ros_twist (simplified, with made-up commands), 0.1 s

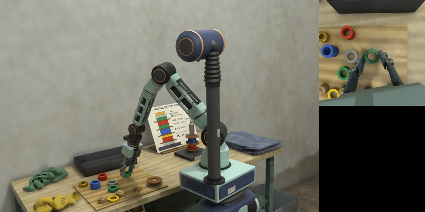R 527 154 924, 37 4 -93, 12 -99 0, 50. Base. Camera -942 1148 1674, 74 -63 -22, -66 -75 -5

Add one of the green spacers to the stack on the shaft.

twist: {linear: {x: -0.001, y: -0.158, z: 0.154}, angular: {x: -0.01, y: -0.01, z: -0.07}}
gripper: {position: 0.042}
cmd_vel: {linear: {x: 0.000, y: 0.000}, angular: {z: 0.00}}
